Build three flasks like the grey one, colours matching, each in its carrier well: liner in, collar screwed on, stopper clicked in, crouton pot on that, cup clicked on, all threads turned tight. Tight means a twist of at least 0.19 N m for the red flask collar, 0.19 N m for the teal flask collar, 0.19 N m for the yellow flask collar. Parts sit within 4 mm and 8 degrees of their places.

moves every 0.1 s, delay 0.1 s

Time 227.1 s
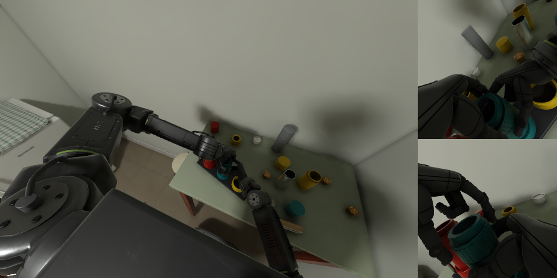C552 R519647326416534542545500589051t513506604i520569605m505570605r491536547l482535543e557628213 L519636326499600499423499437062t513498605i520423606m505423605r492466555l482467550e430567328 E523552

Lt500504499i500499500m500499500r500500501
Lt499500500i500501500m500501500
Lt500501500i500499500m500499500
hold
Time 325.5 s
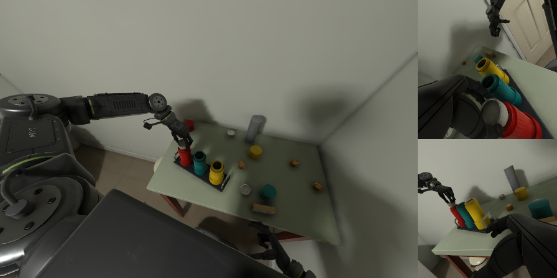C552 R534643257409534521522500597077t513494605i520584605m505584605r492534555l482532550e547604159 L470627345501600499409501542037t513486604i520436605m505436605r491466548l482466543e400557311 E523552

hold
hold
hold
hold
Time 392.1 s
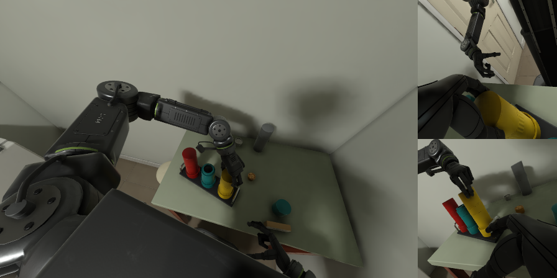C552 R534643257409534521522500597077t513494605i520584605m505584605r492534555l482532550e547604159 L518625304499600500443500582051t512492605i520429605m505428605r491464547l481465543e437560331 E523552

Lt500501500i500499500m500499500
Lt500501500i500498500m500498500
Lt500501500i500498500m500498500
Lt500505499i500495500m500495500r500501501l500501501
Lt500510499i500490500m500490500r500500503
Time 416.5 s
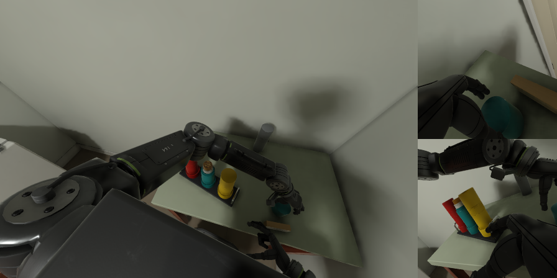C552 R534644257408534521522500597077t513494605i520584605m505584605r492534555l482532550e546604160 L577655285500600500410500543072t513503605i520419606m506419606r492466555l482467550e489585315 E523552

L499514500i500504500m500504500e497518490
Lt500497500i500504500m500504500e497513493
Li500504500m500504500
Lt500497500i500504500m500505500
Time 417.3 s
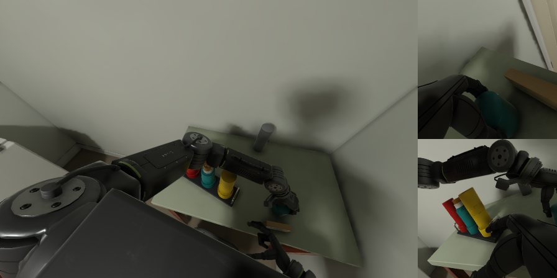C552 R534643257408534521522500597077t513494605i520584605m505584605r492534555l482532550e546604160 L576659285500600500410500543056t513497605i520429606m506429606r492466555l482467550e488592312 E523552

Lt500493500i500502500m500503499r500500499
Lt500485500i499505500m500506499r500500498l500500498
Lt501481499i499509499m500508498r500500497l501500498
hold
Lt501482499i499510499m499510498r500500498l501499498
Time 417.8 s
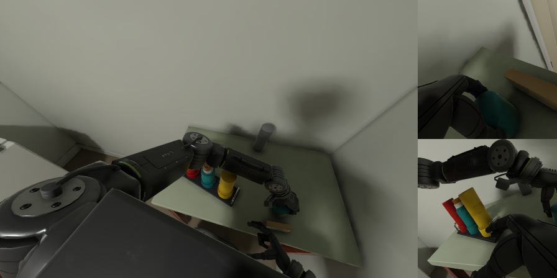C552 R534643257408534521522500597077t513494605i520584605m505584605r492534555l482532550e546604159 L576659285500600500410500543054t513496605i520429606m506430606r492466554l482467549e488592312 E523552

L498499500r500500498
Lr500500498l500500498
Lm500510498r500500498l500500498
hold
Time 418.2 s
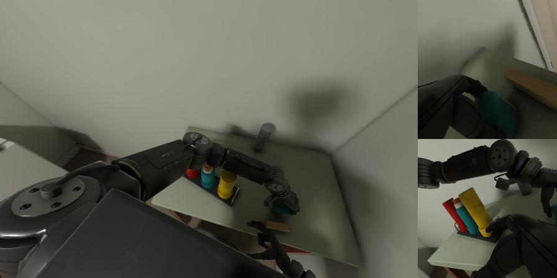C552 R534643257408534521522500597077t513494605i520584605m505584605r492534555l482532550e546604160 L576659285500600500410500543053t513495605i520430605m505430605r492466552l483467547e488592312 E523552

Lr500500498l500500498
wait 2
L498488499t500482498r499499499l500499499e496500502
L498474499e493499505
L498455500
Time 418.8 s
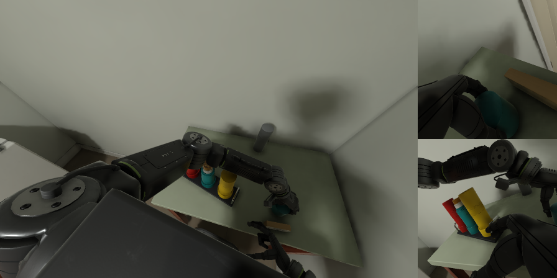C552 R534644257408534521522500597077t513494605i520584605m505584605r492534555l482532550e546604160 L576659285500600500410500543053t513495605i520430605m505430605r492466549l482467544e488592312 E523552

L496441501
L491431503t500482499r500499499l500499499
L484428505
L474430508500501500500
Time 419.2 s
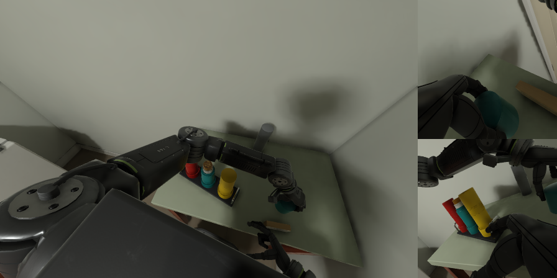C552 R534643257408534521522500597077t513494605i520584605m505584605r492534555l482532550e546604160 L576644285500600500410500543053t512495604i520430605m505430605r491466548l482466543e485588316 E523552

L465435512
L454443517500502500500
L446450520e451472525
L439459523500503501500e443475522
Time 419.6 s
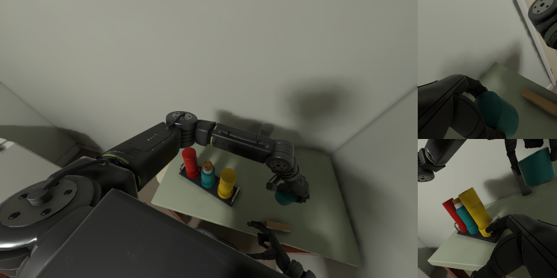C552 R534643257408534521522500597077t513494605i520584605m505584605r492534555l482532550e546604159 L567624289501600501410500544053t512496604i520430605m505430605r492465547l482465542e477579324 E523552

L434466525500503501500e436476518
L432472526499503501500
L430475526499503501500
L430476526499503501500
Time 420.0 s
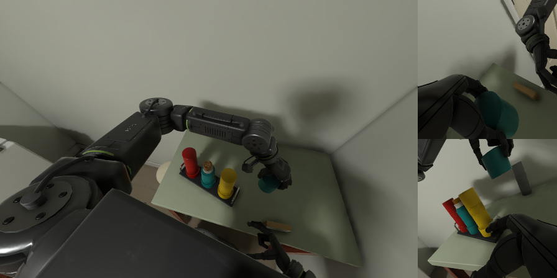C552 R534643257408534521522500597077t513494605i520584605m505584605r492534555l482532550e546604159 L549612296501600501411500546053t512496604i520430605m505430605r492465547l482465542e458572330 E523552

L430477526
L430478527500503501500
L430479527
L430484527500503501500
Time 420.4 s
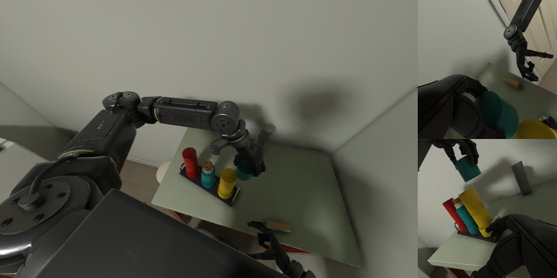C552 R534643257408534521522500597077t513494605i520584605m505584605r492534555l482532550e547604159 L528605304501600501412500548053t512496604i520430605m505430605r492465547l482465542e436567330 E523552

L430491526499503501500e431486472
L437505523e442491471
L447519519499502501500e454496473
L465528513
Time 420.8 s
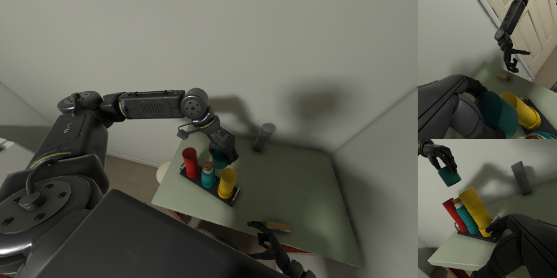C552 R534644257408534521522500597077t513494605i520584605m505584605r492534555l482532550e547604159 L508602313500600500414500551053t512496604i520430605m505430605r492465547l482465542e416563323 E523552

L480531508
L491523503
L497514500
hold
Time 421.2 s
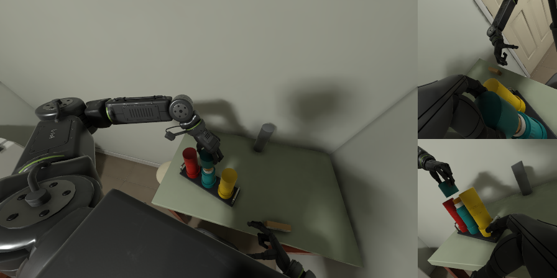C552 R534643257409534521522500597077t513494605i520584605m505584605r492534555l482532550e547604159 L499610316500600500414500552053t512496604i520430605m505430605r492465547l482465542e408564317 E523552

hold
L500500499t502482499r500499500
hold
hold
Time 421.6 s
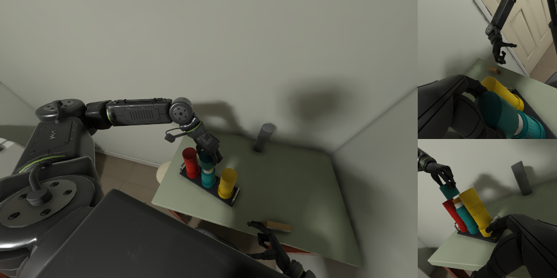C552 R534643257409534521522500597077t513494605i520584605m505584605r492534555l482532550e547604159 L499612316500600500414500552053t512496604i520430605m505430605r492465547l482465542e408565317 E523552

hold
L501499499
L502500499
hold
hold
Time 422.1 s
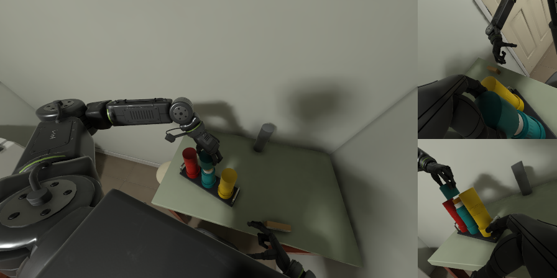C552 R534643257409534521522500597077t513494605i520584605m505584605r492534555l482532550e547604159 L499612316500600500414500552053t513496604i520430605m505431605r492464547l482465542e408565317 E523552

hold
L500499499
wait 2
L501503499500500499500
L502508498
L502513498
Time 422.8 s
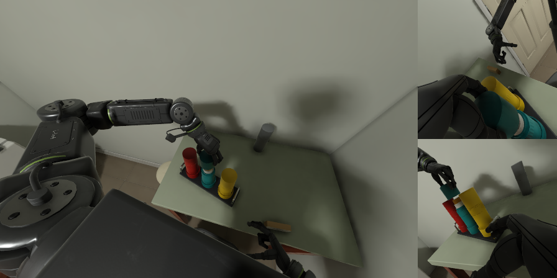C552 R534643257409534521522500597077t513494605i520584605m505584605r492534555l482532550e547604159 L499612316500600500414500552053t513496604i520430605m505431605r492464547l482465542e408565318 E523552

L502516498t500482499
L501520499
L500522499
L500521499
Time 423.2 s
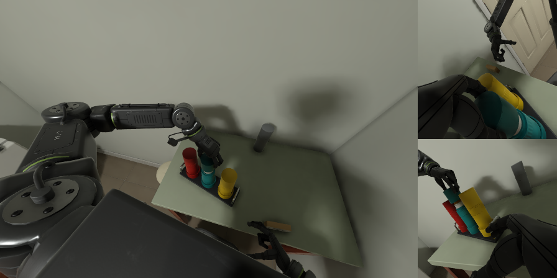C552 R534643257409534521522500597077t513494605i520584605m505584605r492534555l482532550e547604159 L500618316500600500414500552053t512496604i520430605m505431605r492464547l482465542e409567317 E523552

L500519499
L500517499
L500514499
L500510498
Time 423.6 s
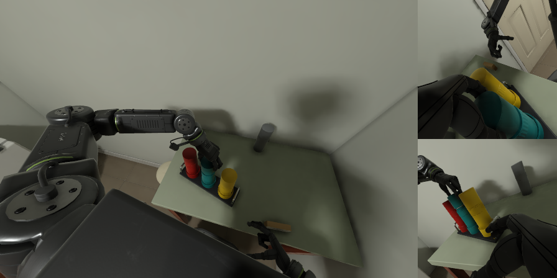C552 R534643257409534521522500597077t513494605i520584605m505584605r492534555l482532550e547604159 L500624316500600500414500552053t512496604i520430605m505431605r492464547l482465542e409569317 E523552

hold
hold
hold
hold
Lt500477498i500511499m500511498
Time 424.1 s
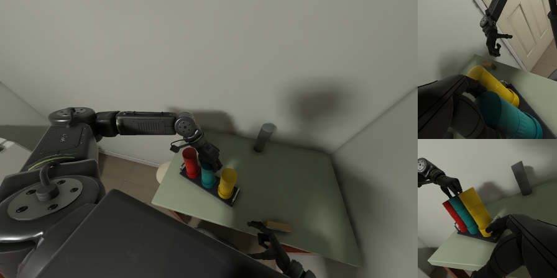C552 R534643257409534521522500597077t513494605i520584605m505584605r492534555l482532550e547604159 L500626316500600500414501552053t512496604i520430605m505431605r492464547l482465542e410570317 E523552

L500500499501501500500t502464493i499518497m500518495l500500501
L500503499t503458490i499521496m500520494
L500507499t504457488i498523495m500523493
L500510499500500500500
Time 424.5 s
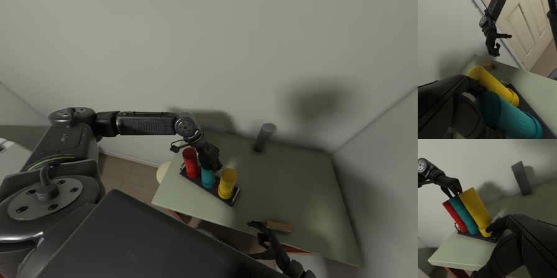C552 R534643257409534521522500597077t513494605i520584605m505584605r492534555l482532550e547604159 L500626316501600501415500552051t511495604i521431605m505431605r492464547l482465543e410571317 E523552

L500513499t504457488
Lm499522494l500500499
hold
L499506500
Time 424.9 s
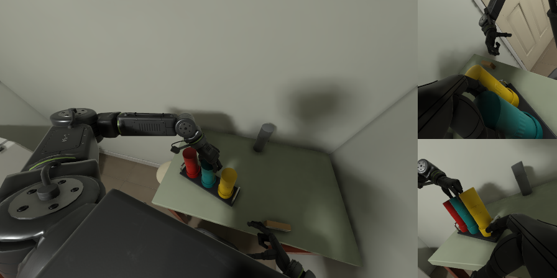C552 R534644257409534521522500597077t513494605i520584605m505584605r492534555l482532550e547604160 L500627317501600501415500552051t511496604i520432605m506432605r492464547l481465543e410571318 E523552

L499500501
L499496501
L500492500
L500492500
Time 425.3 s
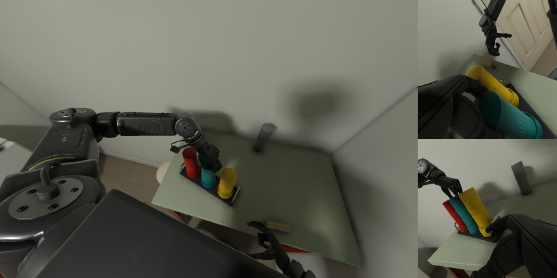C552 R534643257409534521522500597077t513494605i520584605m505584605r492534555l482532550e547604160 L500626316501600500415500552051t511495604i520432605m506432605r492464547l481465542e410571317 E523552

hold
hold
hold
hold
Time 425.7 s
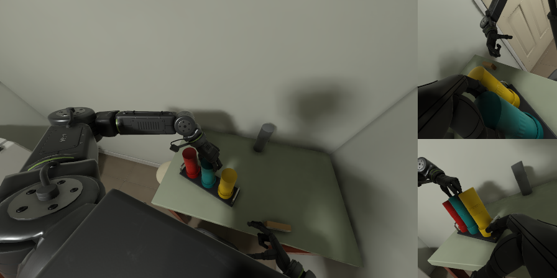C552 R534643257409534521522500597077t513494605i520584605m505584605r492534555l482532550e547604159 L500625316501600500415501552051t511495604i520432605m506432605r492464547l481465542e409570317 E523552

hold
L500502499
L500505499t503466494i498517498m499517496
L500506499t501488500i499506500m500506499
Lt500501500i500499500m500499500
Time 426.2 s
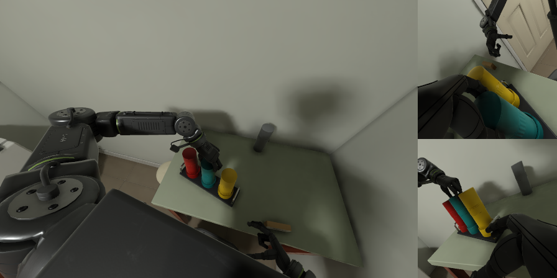C552 R534643257409534521522500597077t513494605i520584605m505584605r492534555l482532550e547604159 L500626316501600500415501552052t511495604i520431605m505431605r492464547l481465542e410571317 E523552

Lt500501500
Lt500501500i500498500m500498500
Lt500501500i500498500m500498500
Lt500504500i500495500m500495500r500501501l500500501
Lt501507500i500490500m500490500r500501504l501502502
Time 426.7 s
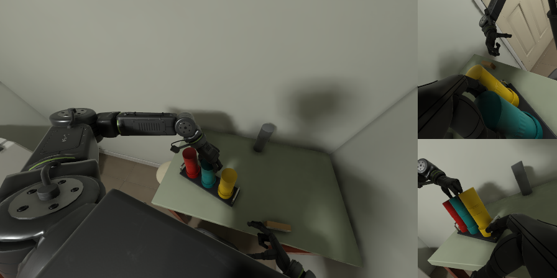C552 R534643257409534521522500597077t513494605i520584605m505584605r492534555l482532550e547604159 L500626316501600500415500552058t511499604i520428605m505428605r492464547l481465542e410571317 E523552

Li500490500m500490500r500501503l500501503
Lt501502500r500502503l501501505
Lr500501504
L500498499
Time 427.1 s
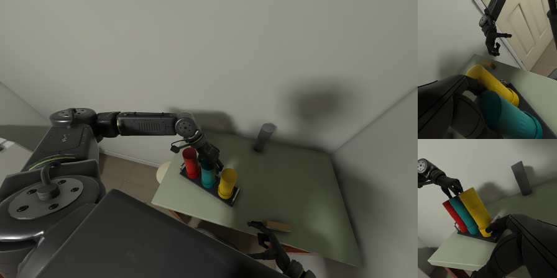C552 R534643257409534521522500597077t513494605i520584605m505584605r492534555l482532550e547604159 L500626316501600500415500552074t512505604i520418605m505418605r492466551l482467547e410571317 E523552

L500490499r500499503e499492502
L500479499r500500502l500500501
L499464501l500500501
L498453506
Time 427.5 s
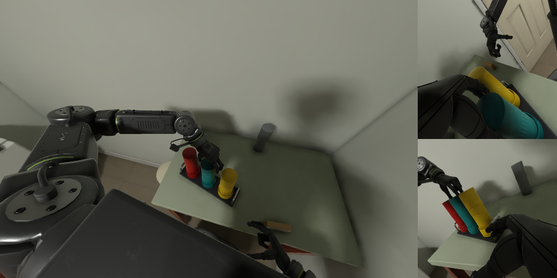C552 R534643257409534521522500597077t513494605i520584605m505584605r492534555l482532550e547604159 L500623316501600500415500552074t512504604i520418605m505418605r492466555l482467549e410569317 E523552

L496451518l500500501
L492455531
L490461542
L489466548l500501500
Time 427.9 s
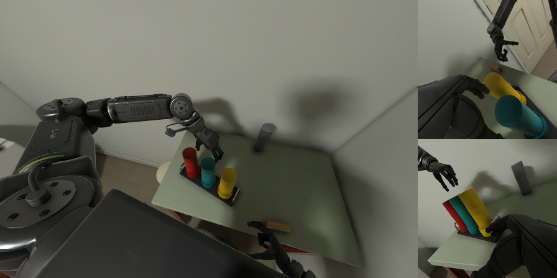C552 R534643257409534521522500597077t513494605i520584605m505584605r492534555l482532550e547604160 L498609322501600500415500552074t512504604i520418605m505418605r492466555l482467550e409564318 E523552

L490472543
L492479534
L495487521
hold
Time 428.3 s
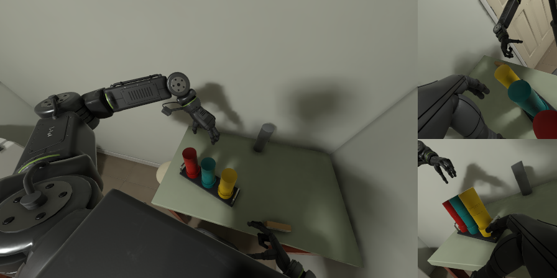C552 R534643257409534521523500597077t513494605i520584605m505584605r492534555l482532550e547604159 L496601334501600500415501552074t512504604i520418605m505418605r492466555l482467550e410561319 E523552

hold
hold
hold
hold
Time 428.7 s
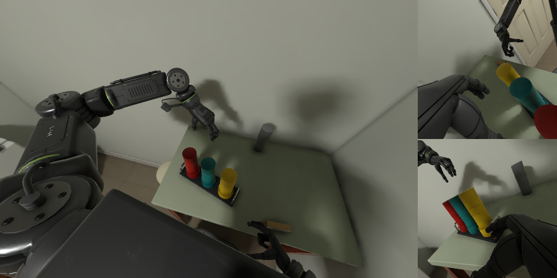C552 R534643257409534521522500597077t513494605i520584605m505584605r492534555l482532550e547604159 L495600337501600500415500552074t512504604i520418605m505418605r492466555l482468550e410561319 E523552

hold
hold
hold
hold
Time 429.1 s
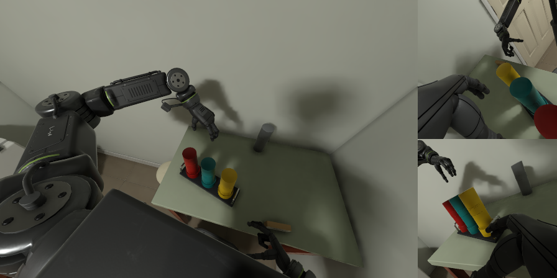C552 R534643257409534521522500597077t513494605i520584605m505584605r492534555l482532550e547604159 L495600337501600500415500552074t512504604i520418605m505418605r492466555l482468550e410561319 E523552

hold
hold
hold
hold
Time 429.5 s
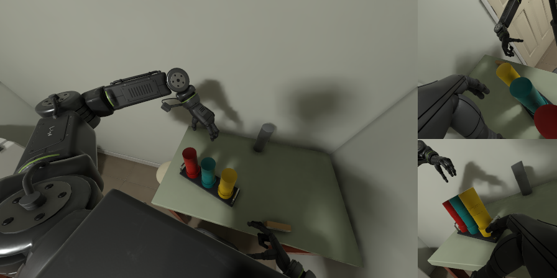C552 R534643257409534521522500597077t513494605i520584605m505584605r492534555l482532550e547604159 L495600337501600500415500552074t512504604i520418605m505418605r492466555l482468550e410561319 E523552

done
